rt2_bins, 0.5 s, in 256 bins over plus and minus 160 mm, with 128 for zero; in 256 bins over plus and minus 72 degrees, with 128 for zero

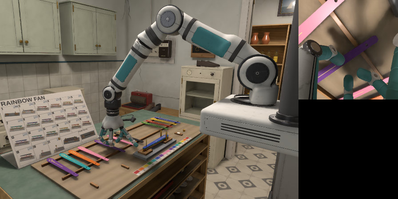R 624 135 46, -1 -1 -100, 2 100 -1, 31, tips 0 -23 133, 113 -37 129, 14 19 132, -13 19 133, -113 -36 129. Base. Camera -70 803 480, 58 -79 -21, -81 -59 2

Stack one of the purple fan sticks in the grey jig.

0 131 130 123 128 128 131 210 128 129 128 128 128 128 127 127 128 128 127 128 128 128 128 128 128 128
